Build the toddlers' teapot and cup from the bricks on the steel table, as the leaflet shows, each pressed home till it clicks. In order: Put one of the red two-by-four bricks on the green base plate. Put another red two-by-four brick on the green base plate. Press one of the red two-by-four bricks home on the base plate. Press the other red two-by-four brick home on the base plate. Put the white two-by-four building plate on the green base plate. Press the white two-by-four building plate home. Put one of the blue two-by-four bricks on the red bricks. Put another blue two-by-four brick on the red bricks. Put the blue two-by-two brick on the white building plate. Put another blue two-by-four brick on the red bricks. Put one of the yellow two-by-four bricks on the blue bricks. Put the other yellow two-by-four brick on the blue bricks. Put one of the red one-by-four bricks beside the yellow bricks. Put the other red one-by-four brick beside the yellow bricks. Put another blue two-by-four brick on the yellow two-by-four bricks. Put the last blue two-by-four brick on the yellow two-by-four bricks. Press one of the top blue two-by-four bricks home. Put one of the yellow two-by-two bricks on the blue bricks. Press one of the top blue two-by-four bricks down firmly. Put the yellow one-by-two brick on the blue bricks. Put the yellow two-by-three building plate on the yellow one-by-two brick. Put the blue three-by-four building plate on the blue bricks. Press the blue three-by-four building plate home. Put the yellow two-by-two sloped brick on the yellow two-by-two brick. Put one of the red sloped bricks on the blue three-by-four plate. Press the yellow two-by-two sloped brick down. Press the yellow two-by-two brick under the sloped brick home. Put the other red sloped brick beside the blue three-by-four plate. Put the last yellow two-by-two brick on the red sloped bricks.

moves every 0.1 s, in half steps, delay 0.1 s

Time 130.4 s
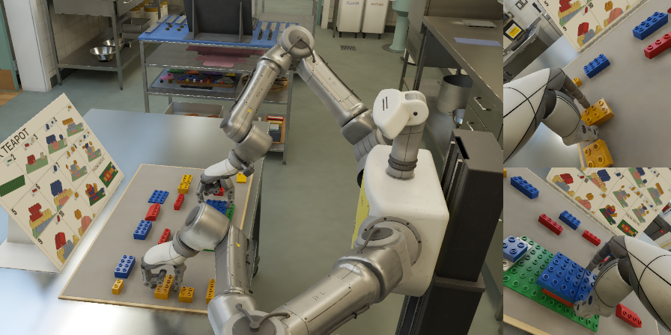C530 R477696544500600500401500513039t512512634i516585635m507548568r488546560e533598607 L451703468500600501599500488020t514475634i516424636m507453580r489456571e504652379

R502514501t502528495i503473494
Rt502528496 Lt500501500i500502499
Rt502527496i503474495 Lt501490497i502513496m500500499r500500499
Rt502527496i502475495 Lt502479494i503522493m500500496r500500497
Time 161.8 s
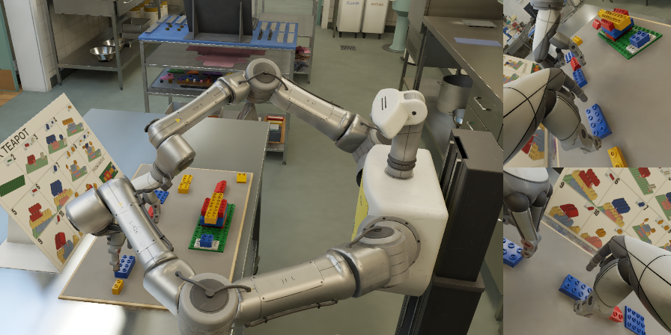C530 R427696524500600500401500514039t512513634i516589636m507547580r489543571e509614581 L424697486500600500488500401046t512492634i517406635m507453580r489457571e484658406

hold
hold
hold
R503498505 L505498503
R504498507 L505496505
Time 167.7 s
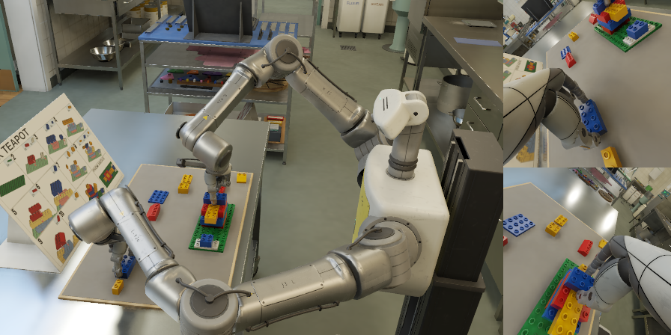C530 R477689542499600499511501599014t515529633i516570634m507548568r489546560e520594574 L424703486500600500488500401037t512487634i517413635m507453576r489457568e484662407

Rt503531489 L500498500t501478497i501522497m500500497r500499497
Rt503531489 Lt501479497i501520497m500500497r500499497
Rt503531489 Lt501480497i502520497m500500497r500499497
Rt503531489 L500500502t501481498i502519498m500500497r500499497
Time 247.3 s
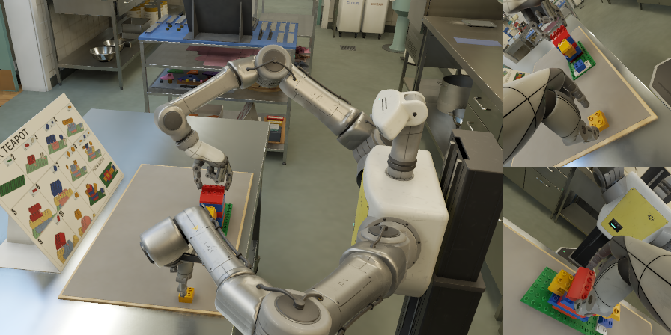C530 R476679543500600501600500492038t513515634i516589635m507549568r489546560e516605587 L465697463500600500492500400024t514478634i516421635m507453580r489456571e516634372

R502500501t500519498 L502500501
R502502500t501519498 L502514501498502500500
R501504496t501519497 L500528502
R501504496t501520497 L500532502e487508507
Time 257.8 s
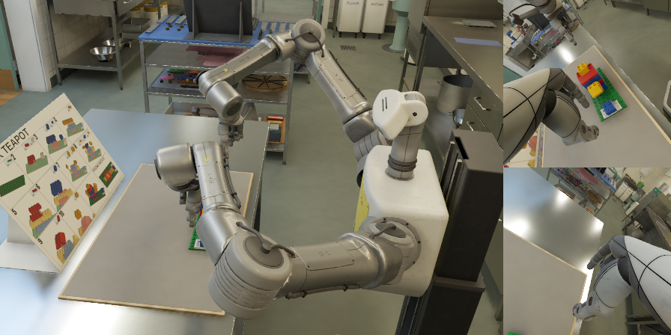C530 R484671583500600500518500598046t512508634i516593635m507547580r489543571e541593611 L468671495500600500493500400022t514476634i516422635m507453580r489456571e501623391

hold
hold
hold
hold
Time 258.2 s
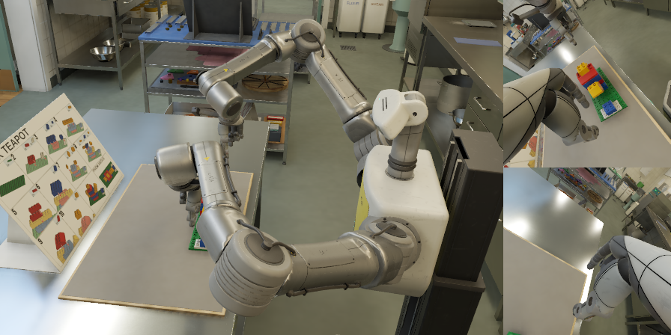C530 R484671583500600500518500598046t512508634i516593635m507547580r489543571e541593611 L468671495500600500493500400022t514476634i516422635m507453580r489456571e502622391

hold
hold
hold
hold
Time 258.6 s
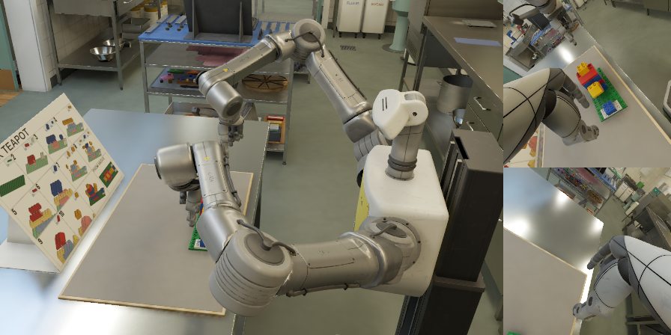C530 R484671583500600500518500598046t512508634i516593635m507547580r489543571e541593611 L468671495500600500493500400022t514476634i516422635m507453580r489456571e502622391

done
